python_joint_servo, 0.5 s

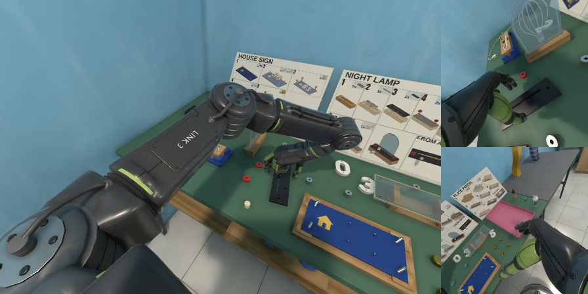R joints 77 115 -36 138 -82 76 -65, 323 -365 1106, 55 52 -65, 46 -84 -28, 96, tips 15 -12 123, 21 106 124, 4 106 125, -13 107 122, -28 104 102. L joints 95 9 -115 60 91 -106 155, 543 159 829, 0 1 -100, 29 -96 -1, 67, tips 15 -6 125, 24 -87 125, 6 -87 125, -9 -40 66, -21 -39 59. Torso joints 329. Base. Head 39 41. Camera 86 51 1306, 58 47 -66, 63 -78 0
right.servo_j([1.347, 2.000, -0.627, 2.410, -1.436, 1.320, -1.133])
right.gripper.move(0.096)
right.move_thumb(0.015, -0.012, 0.123)
right.move_index(0.021, 0.106, 0.124)
right.move_middle(0.004, 0.106, 0.125)
right.move_ring(-0.013, 0.107, 0.122)
right.move_little(-0.028, 0.104, 0.102)
left.servo_j([1.662, 0.152, -2.002, 1.052, 1.592, -1.855, 2.706])
left.gripper.move(0.067)
left.move_thumb(0.015, -0.006, 0.125)
left.move_index(0.024, -0.087, 0.125)
left.move_middle(0.006, -0.087, 0.125)
left.move_ring(-0.009, -0.040, 0.066)
left.move_little(-0.021, -0.039, 0.059)
torso.move(0.329)
base.move(0.000, 0.000, 0.000)
head.move(0.678, 0.721)

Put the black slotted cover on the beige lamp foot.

left.servo_j([1.594, 0.103, -2.004, 0.950, 1.582, -1.843, 2.711])
left.gripper.move(0.066)
left.move_index(0.023, -0.087, 0.125)
left.move_middle(0.006, -0.087, 0.126)
